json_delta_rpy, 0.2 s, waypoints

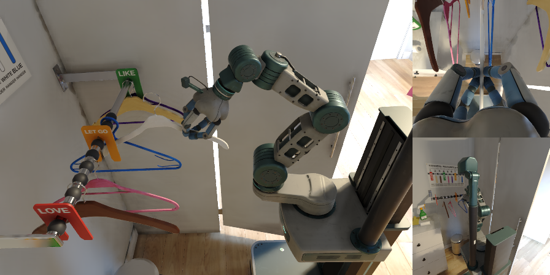R 475 -11 1262, 61 0 -79, -55 -71 -43, 10, tips 0 -13 157, 16 0 157, 0 16 157, -14 0 156. Base. Camera 370 631 1767, 7 -77 -64, -100 -3 -8

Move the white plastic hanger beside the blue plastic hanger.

{"arm": {"position": {"x": 50.6, "y": 0.3, "z": -25.2}, "rotation": {"roll": -0.1, "pitch": -0.6, "yaw": 0.1}, "grip": 0.00, "thumb": {"thumb_x": 1.0, "thumb_y": 19.0, "thumb_z": -11.0}, "index": {"index_x": -29.0, "index_y": 0.0, "index_z": -19.0}, "middle": {"middle_x": 3.0, "middle_y": -30.0, "middle_z": -19.0}, "ring": {"ring_x": 24.9, "ring_y": 0.0, "ring_z": -16.9}}, "base": {"forward": 0.2, "left": 0.0, "turn_left": 0.0}}
